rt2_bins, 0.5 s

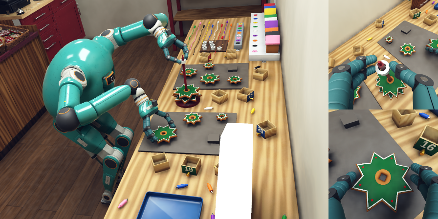R 553 -397 39, 58 -38 -72, -47 -88 8, 103, tips 0 -61 146, 12 59 147, -12 60 146. L 599 -101 234, 65 -40 -64, -66 -71 -23, 22, tips 0 19 145, 12 -20 146, -12 -20 147. Base. Camera 920 -1399 866, -27 79 -56, 96 23 -14

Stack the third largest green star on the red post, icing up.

0 128 128 126 128 128 128 46 128 128 128 128 128 128 128 128 128 128 128 61 128 128 128 247 128 123 127 128 130 127 128 132 127 128 128 128
